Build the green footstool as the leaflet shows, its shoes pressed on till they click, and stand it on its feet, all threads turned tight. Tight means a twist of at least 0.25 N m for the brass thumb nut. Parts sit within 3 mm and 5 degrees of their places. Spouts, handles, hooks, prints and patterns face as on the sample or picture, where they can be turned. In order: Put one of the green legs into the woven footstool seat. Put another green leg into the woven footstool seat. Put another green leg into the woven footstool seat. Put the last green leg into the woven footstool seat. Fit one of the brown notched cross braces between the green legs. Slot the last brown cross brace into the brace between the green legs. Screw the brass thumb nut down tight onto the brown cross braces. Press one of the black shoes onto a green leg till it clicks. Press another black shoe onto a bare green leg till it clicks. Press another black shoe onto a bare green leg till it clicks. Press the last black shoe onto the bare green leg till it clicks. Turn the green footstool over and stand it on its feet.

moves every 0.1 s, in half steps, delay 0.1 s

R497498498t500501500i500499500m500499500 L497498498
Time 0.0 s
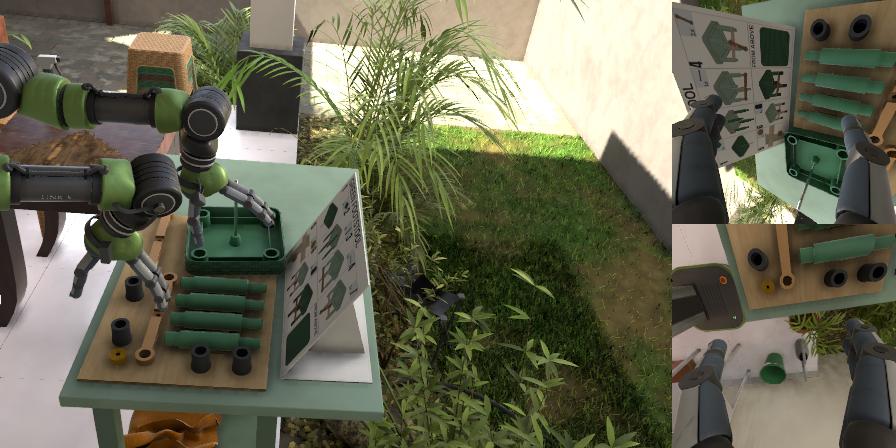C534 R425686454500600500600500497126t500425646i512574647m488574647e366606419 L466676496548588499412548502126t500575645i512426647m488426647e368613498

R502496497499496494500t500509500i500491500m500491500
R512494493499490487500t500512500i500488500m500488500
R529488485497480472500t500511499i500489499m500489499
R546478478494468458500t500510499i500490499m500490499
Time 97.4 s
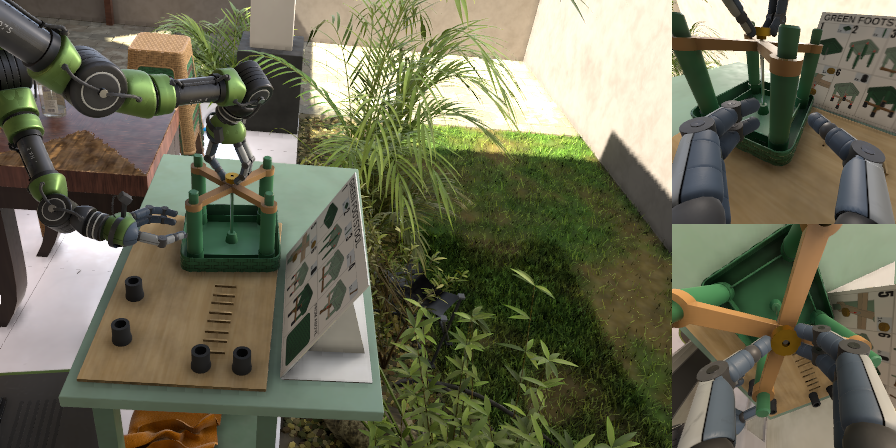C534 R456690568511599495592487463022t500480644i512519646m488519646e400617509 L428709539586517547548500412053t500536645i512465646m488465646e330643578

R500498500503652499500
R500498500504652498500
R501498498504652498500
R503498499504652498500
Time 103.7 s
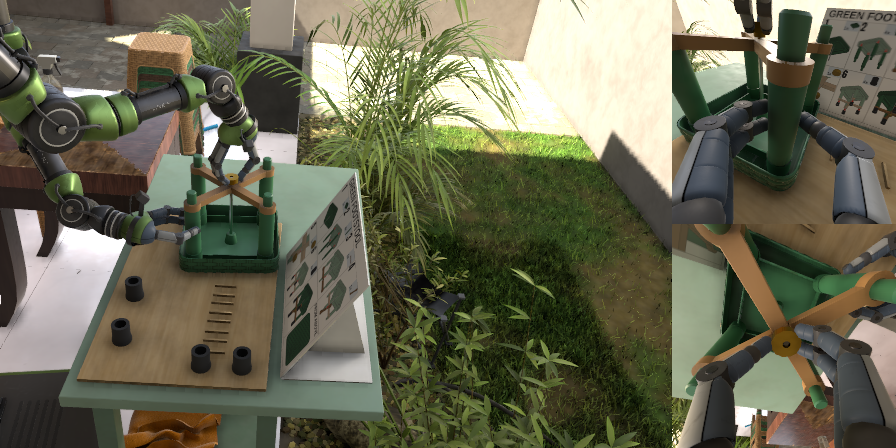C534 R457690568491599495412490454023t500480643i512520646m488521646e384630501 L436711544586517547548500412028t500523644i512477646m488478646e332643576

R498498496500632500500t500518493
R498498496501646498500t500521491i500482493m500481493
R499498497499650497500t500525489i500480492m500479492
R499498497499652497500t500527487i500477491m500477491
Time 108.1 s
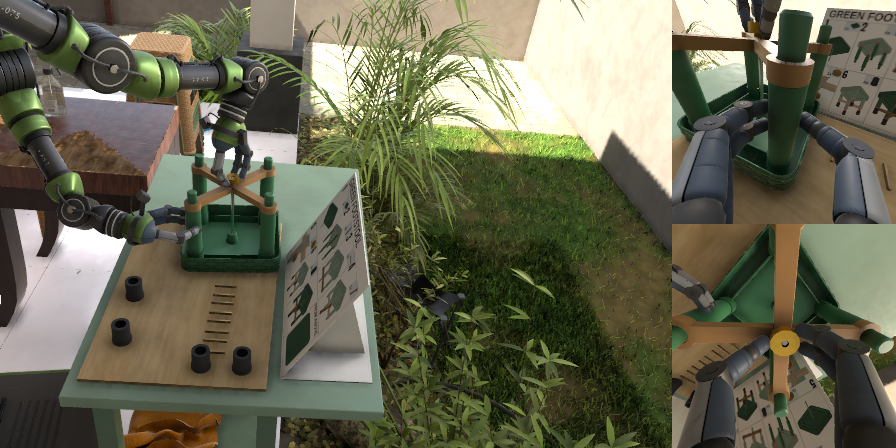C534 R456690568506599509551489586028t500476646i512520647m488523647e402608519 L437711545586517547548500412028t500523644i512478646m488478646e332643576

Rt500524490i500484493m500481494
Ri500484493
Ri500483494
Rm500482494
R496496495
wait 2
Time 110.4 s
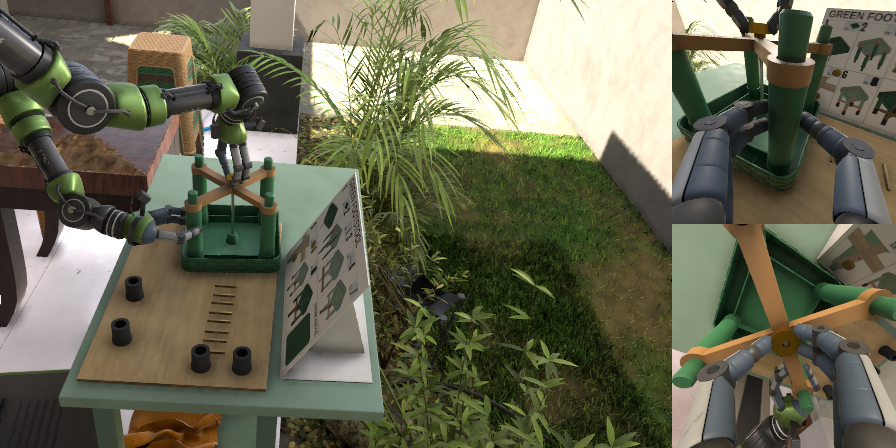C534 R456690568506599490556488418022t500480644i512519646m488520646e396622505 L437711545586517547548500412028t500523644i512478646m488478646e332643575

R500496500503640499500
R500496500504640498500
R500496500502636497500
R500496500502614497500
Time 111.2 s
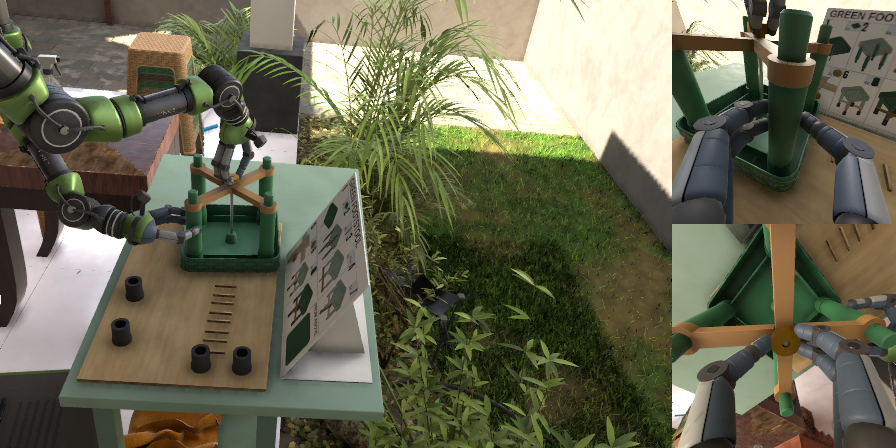C534 R457690569494599491445489417023t500480645i512519646m488520647e386629500 L437711545586517547548500412028t500523644i512478646m488478646e332643576

Rt500497500i500502500m500502500
Rt500496500i500503500m500503500
Rt500494500i500508499m500506499
Rt500495500m500506499
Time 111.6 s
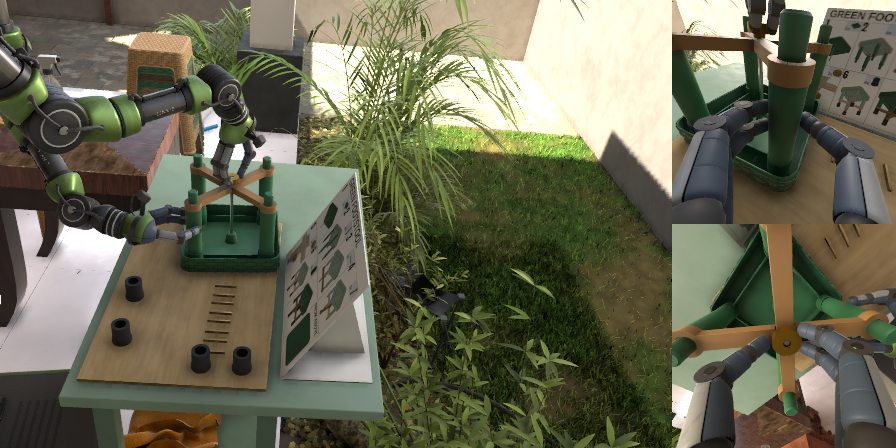C534 R457690569494600492441490420032t500475645i512524647m488525647e386630500 L437711545586517547548500412028t500523644i512478646m488478646e332643576

Rt500496500i500504500m500504500
Rm500501500
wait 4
R500500500
hold
hold
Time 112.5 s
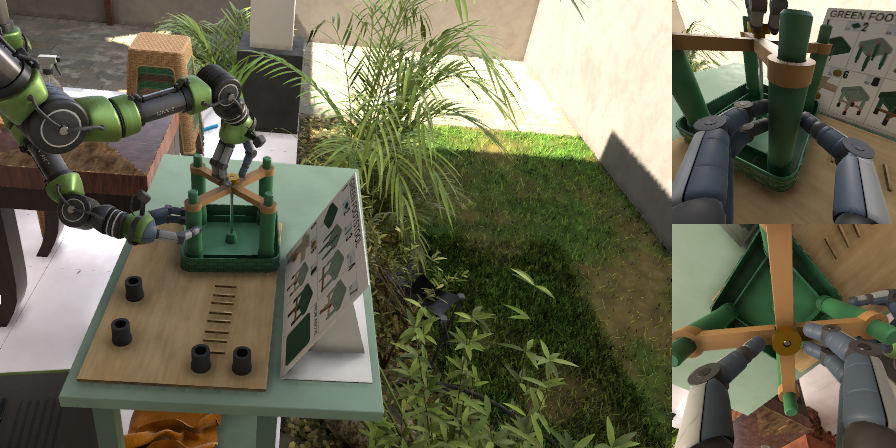C534 R457690569494600492441490420042t500470645i512529646m488529646e386630500 L437711545586517547548500412028t500523644i512478646m488478646e332643576

hold
hold
R495496497500484500500
R492494494500464500500
R491494496500426500500
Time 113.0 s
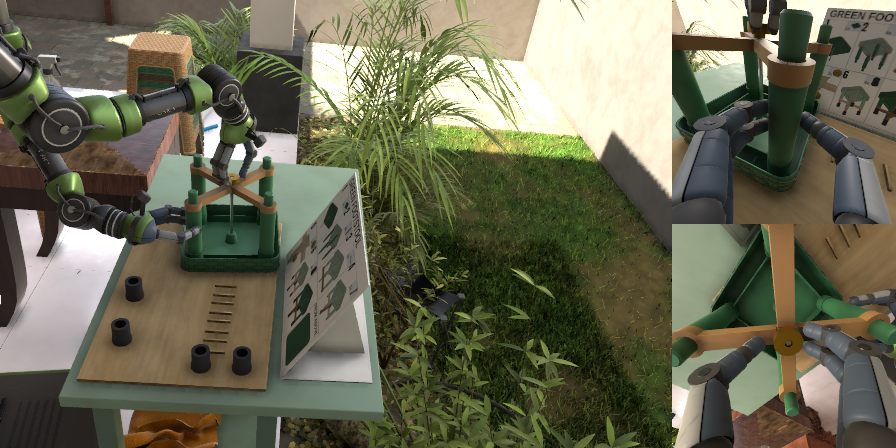C534 R457690569494600492441490420042t500470645i512529646m488529646e386629500 L437711545586517547548500412028t500523644i512478646m488478646e332643576

R492496497500392500500
R494496498500366500500
R496498499500354500500
R498496499502350501500
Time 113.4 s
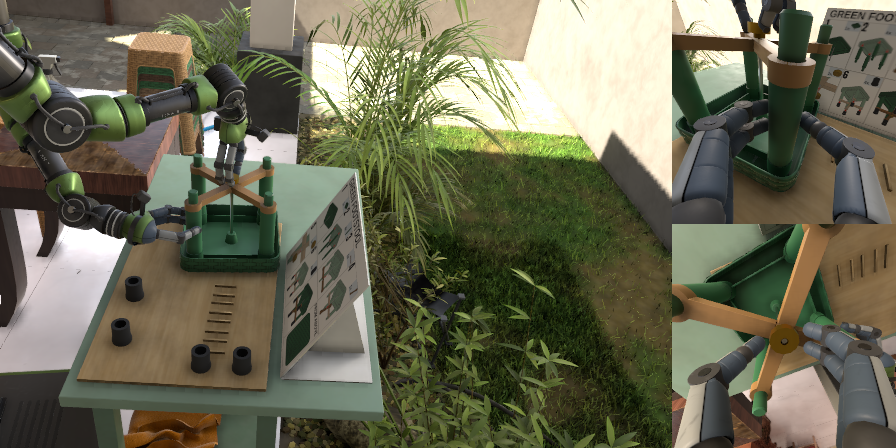C534 R456690569499599489485489402042t500470645i512529646m488529646e388628500 L437711545586517547548500412028t500523644i512478646m488478646e332643576

R497498498502348501500
R497496498502348501500
R495496497502348501500
R495496497502348501500
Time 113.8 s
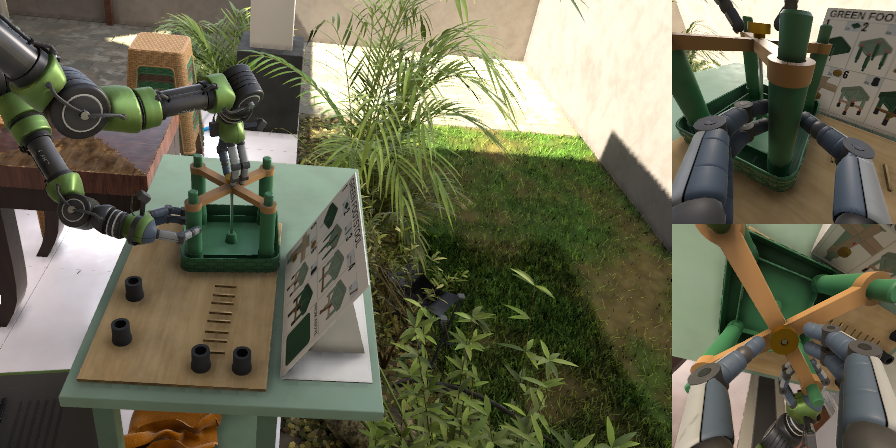C534 R456690568507599491560488421042t500470645i512529646m488529646e395622504 L437711545586517547548500412028t500523644i512478646m488478646e332643576

R495498497501348503500
R495498497499348502500
R496496495499348502500
R494496494499348502500
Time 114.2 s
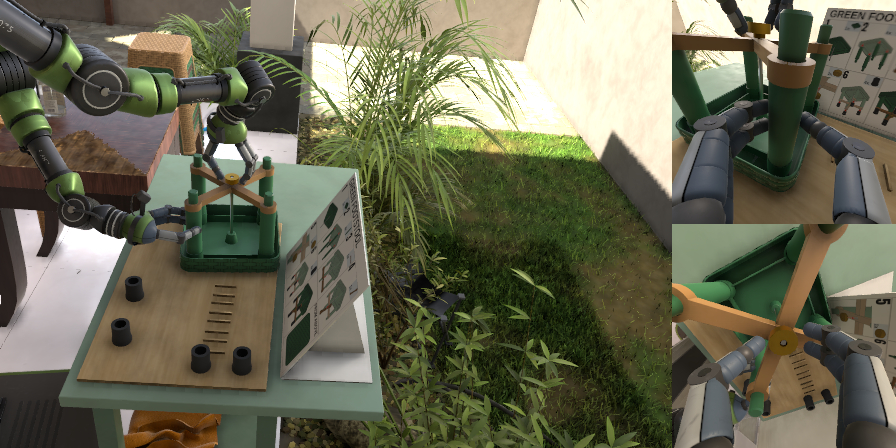C534 R456690568512599499599488488042t500470645i512529646m488529646e402614512 L437711545586517547548500412028t500523644i512478646m488478646e332643576

R494496494499348502500
R494496494499348502500
R496496495499348502500
R497498493497348501500
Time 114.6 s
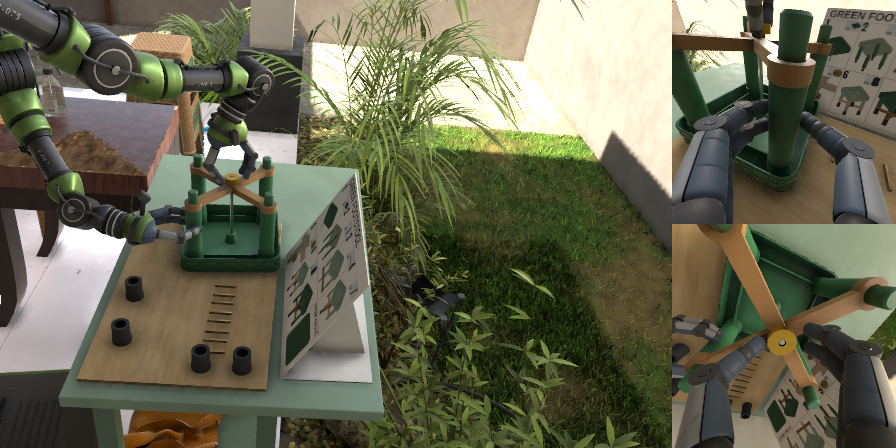C534 R456690569509599508577488563042t500470645i512529646m488529646e404608518 L437711545586517547548500412028t500523644i512478646m488478646e332643576

R497498493497348501500
R497498493498348499500
R499496494498348499500
R499498494498348499500
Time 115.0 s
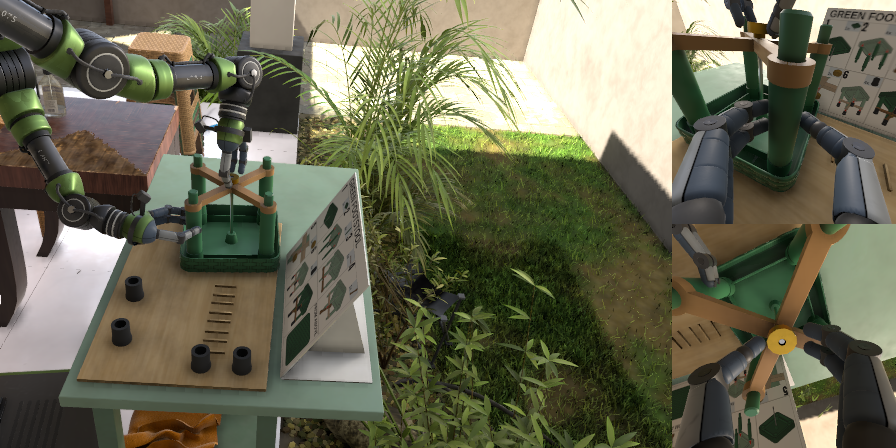C534 R456690569501599512508488599042t500470645i512529646m488529646e399612518 L437711545586517547548500412028t500523644i512478646m488478646e332643576

R501498496497346498500
R499498497497346498500
R499498497498348496500
R499498497499348497500
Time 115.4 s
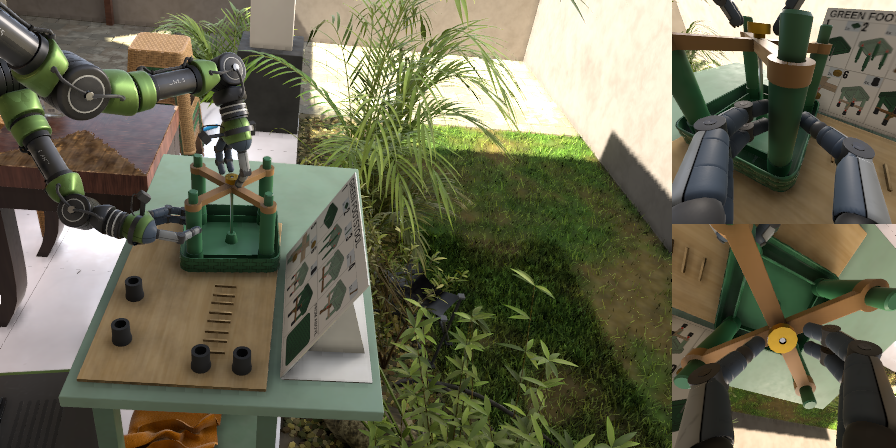C534 R456690569492599508433489574042t500470645i512529646m488529646e391621513 L437711545586517547548500412028t500523644i512478646m488478646e332643576

R499498497499348497500
R499498497501348498500
R499498497501354498500t500503500i500496500m500496500
R501500498502378497500t500504500i500495500
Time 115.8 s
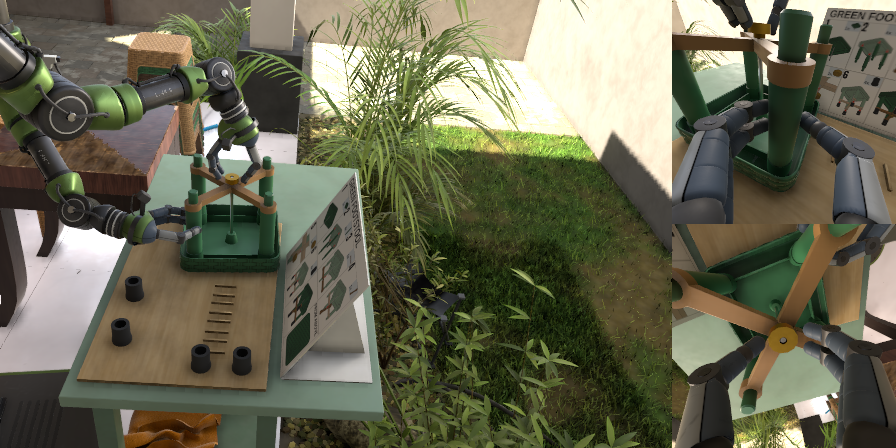C534 R456690569489599500401489502042t500470645i512529646m488529646e386627505 L437711545586517547548500412028t500523644i512478646m488478646e332643576

R501504498502410497500m500496500
R501502498502446497500t500504500i500495500m500496500
R499502497501472498500t500504500i500496500m500496500
Ri500495500m500496500
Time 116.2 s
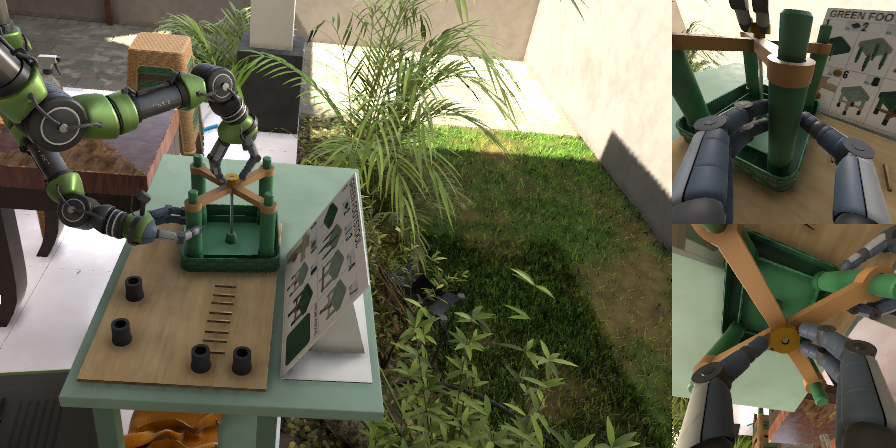C534 R456690569491599495415490449033t500475645i512524646m488525646e384630501 L437711545586517547548500412028t500523644i512478646m488478646e332643576

Rt500504500i500501500m500496500
Rt500499500m500496500
Rt500504499i500495499m500497499
R498500496500502500500t500514495i500486496m500489496
R498500496500516500500t500515495
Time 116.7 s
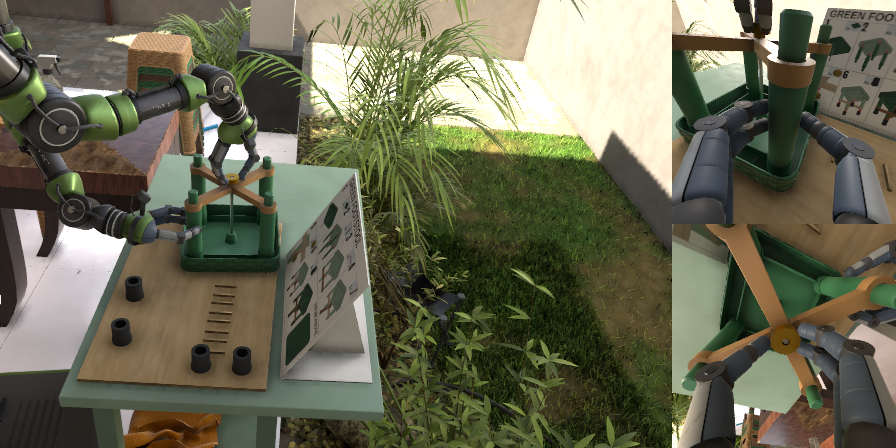C534 R456690569492600495417490445028t500477645i512523647m488521647e384630501 L437711545586517547548500412028t500523644i512478646m488478646e332643576

R498500496500536500500t500516494i500486496m500488496
R498498496500572500500t500518493i500484495m500486496
R499500494500608500500t500520492i500484494m500485495
R499498494500634500500i500484494
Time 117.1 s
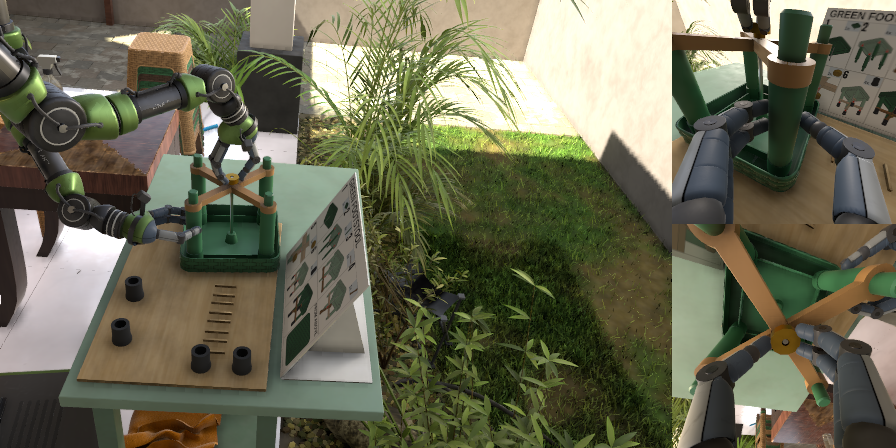C534 R457690569491599496410490458024t500479644i512521646m488519646e384630501 L437711545586517547548500412028t500523644i512478646m488478646e332643576

R498498496500646500500t500523489i500481493m500483493
R498498496500650500500t500526487i500479492m500481492
R498498496498652499500t500528486i500477491m500479491
R498498496498654499500t500527487 L501498498
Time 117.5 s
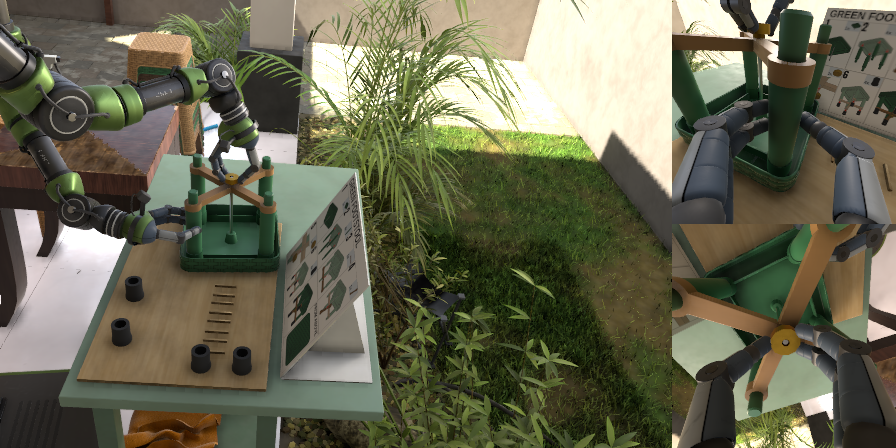C534 R457690568489599503402489518023t500479644i512520646m488519646e387626507 L437711545586517547548500412028t500523644i512478646m488478646e332643576

R497498498498654499500
R497498498498654499500
R495498497498652499500
R495496497499652502500
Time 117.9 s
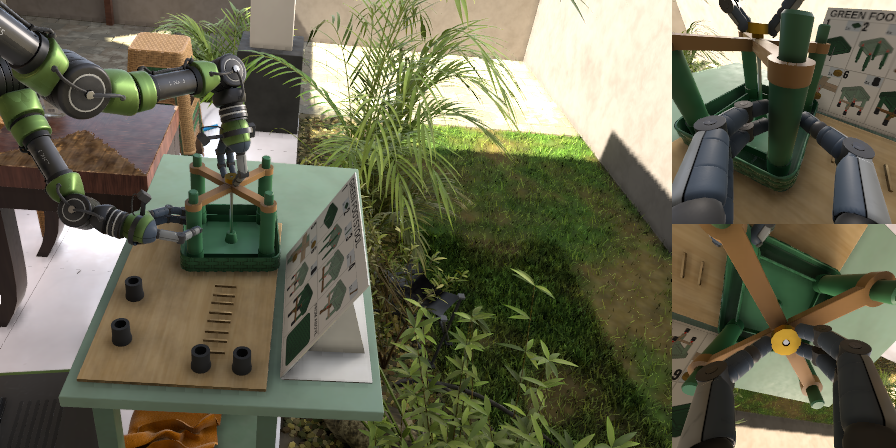C534 R456691568494599510446489583023t500480644i512520646m488519646e393618515 L437711545586518548548500412028t500523644i512478646m488478646e332643576

R495496497499652502500
R495496497501654503500
R495496497501654503500
R495496497501654503500
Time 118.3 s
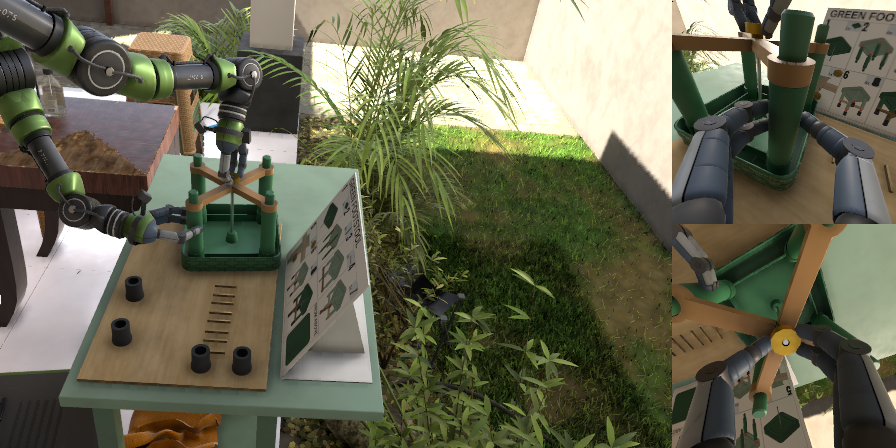C534 R456691569504599510532489594023t500480644i512520646m488519646e401609519 L437711545586517548548500412028t500524645i512478646m488478646e332643575

R497496498501654503500
R497496498502654501500
R496496499502654501500
R496496499502654501500
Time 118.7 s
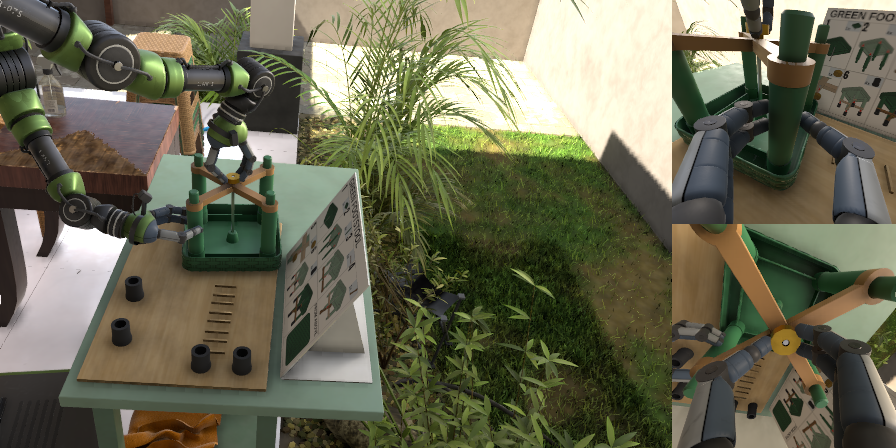C534 R456691569510599505585489551023t500480644i512520646m488519646e405607517 L437711545586517547548500412028t500524645i512478646m488478646e332643575

R497496501503652502500 L495500497
R497496501504654501500
R499496502504654501500
R499496502504654501500
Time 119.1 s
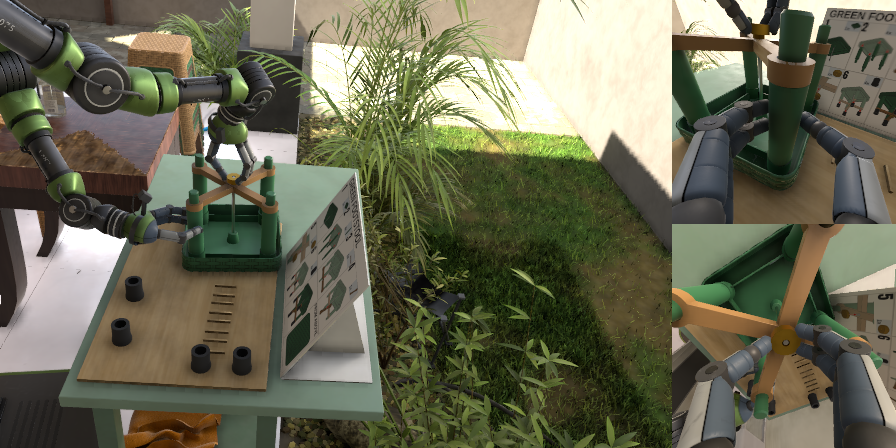C534 R456691569511599495593488464023t500480644i512520646m488519646e401615510 L437711545586517547548500412028t500524645i512478646m488478646e332643575

R499496502504652501500 L497500498
R500496500504652501500
R500496500503652499500
R498496499503652499500
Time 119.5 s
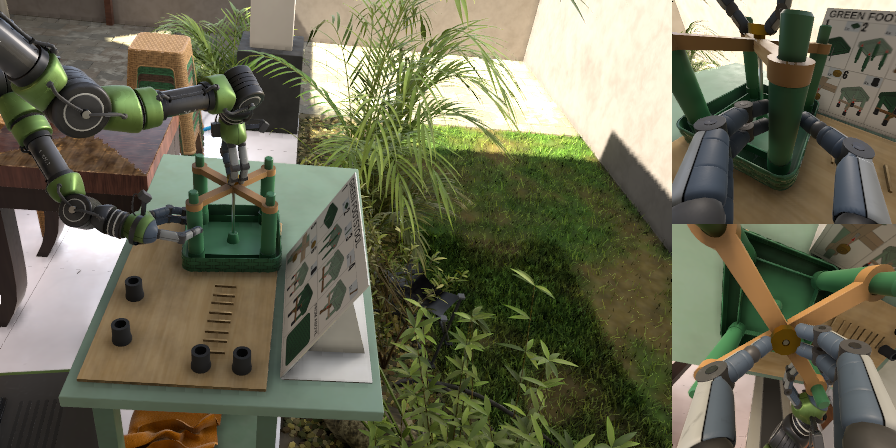C534 R457691569504599489538488408023t500480644i512520646m488519646e394624503 L437711545586517547548500412028t500524645i512478646m488478646e332643575

R498496499504648498500
R498496499504624498500
R498496499504592498500t500520492i500482494m500484494
R498496499501554498500t500507498i500494498m500494498
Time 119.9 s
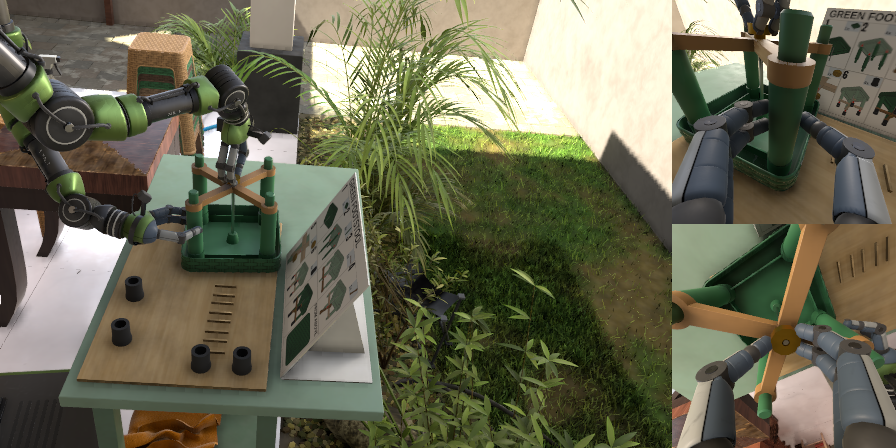C534 R457691569496599490462489408023t500480644i512520646m488519646e387629500 L437711545586517547548500412028t500524645i512478646m488478646e332643576

R497496501501528498500t500499500i500501500m500501500
Rt500498500i500502500m500502500
Rt500497500i500502500m500502500
Rt500497500i500503500m500503500
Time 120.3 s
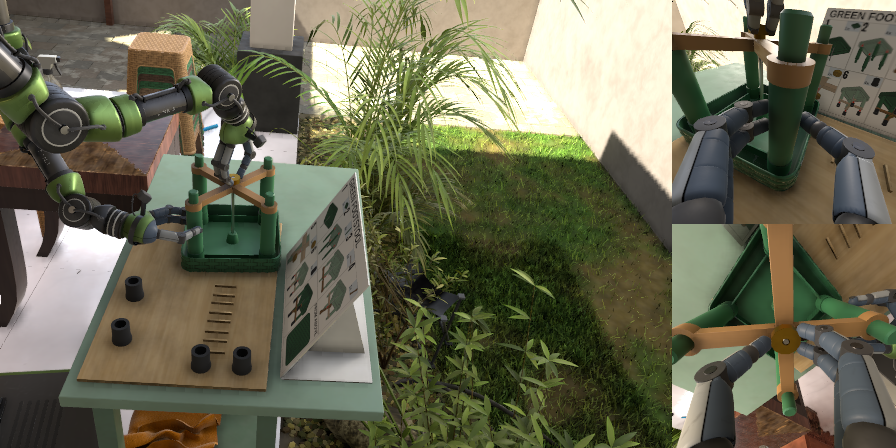C534 R457690569494600492441490420028t500478644i512523647m488522646e386629500 L437711545586517547548500412028t500524645i512478646m488478646e332643575

Rt500495501i500506500m500506500
Rt500495501i500506500
Ri500504500
Ri500501500
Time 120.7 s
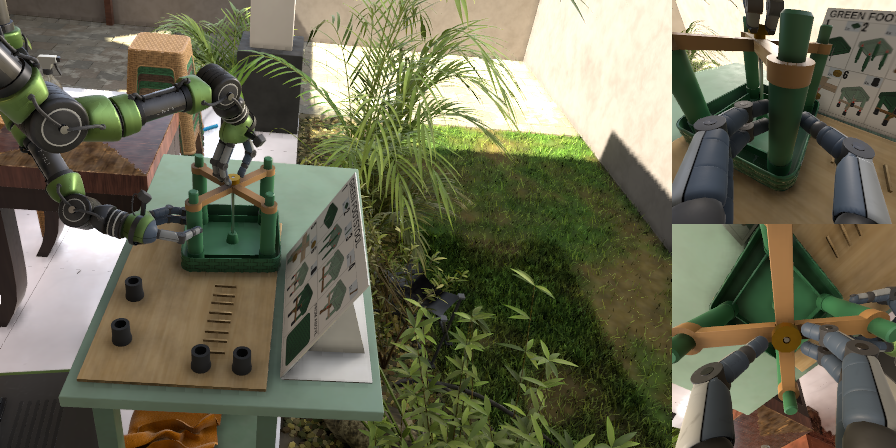C534 R457690570494600492441490420038t500473645i512528647m488527646e386629500 L437711545586517547548500412028t500524645i512478646m488478646e332643575

Rt500498500m500501500
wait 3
R499496494500484500500
R498494492500464500500
R498492492500426500500
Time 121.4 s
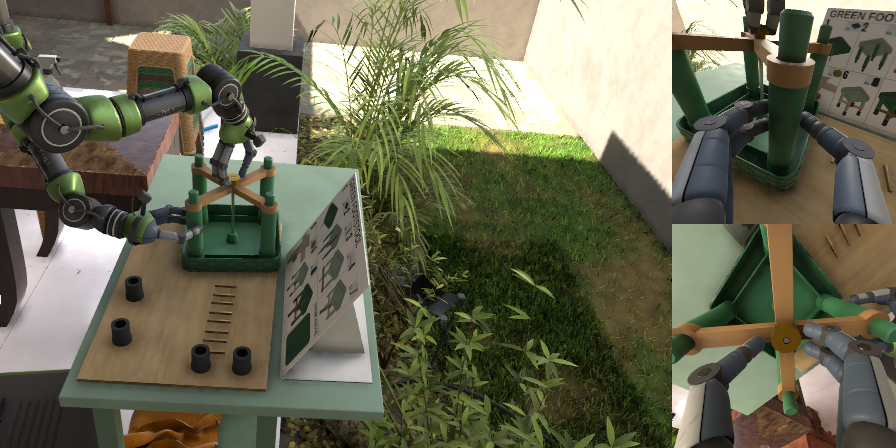C534 R457690569494600492442490419042t500470645i512529647m488529646e386629500 L437711545586517547548500412028t500524645i512478646m488478646e332643575

R496494495500392500500
R495496497500366500500
R496498499500354500500
R497498501502350501500
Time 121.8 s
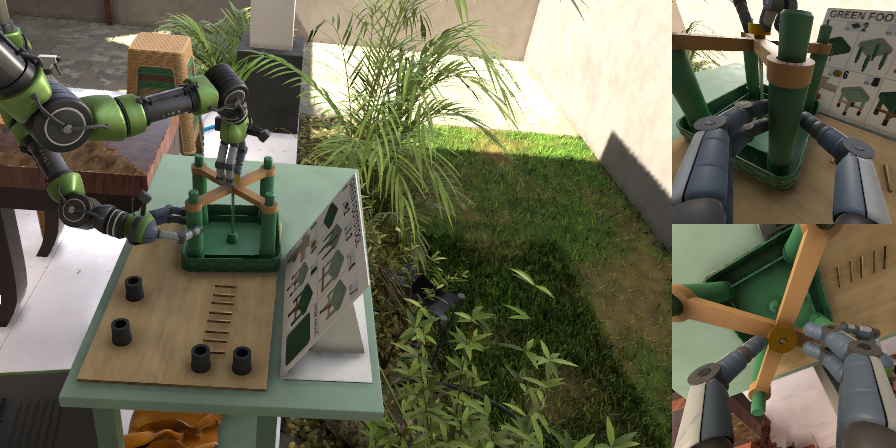C534 R456690568499599489485489402042t500470645i512529647m488529646e389628500 L437711545586517547548500412028t500524645i512478646m488478646e332643575

R496498499502348501500
R497498498502348501500
R497496498502348501500
R495496497502348501500
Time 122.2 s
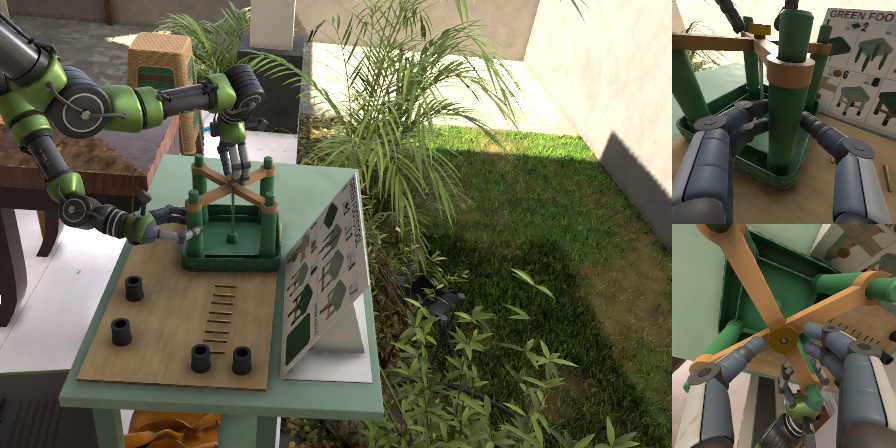C534 R456690568506599490551488415042t500470645i512529647m488529646e396622504 L437711545586517547548500412028t500524645i512478646m488478646e332643575

R495496497501348503500
R496498495499348502500
R496498495499348502500
R494496494499348502500
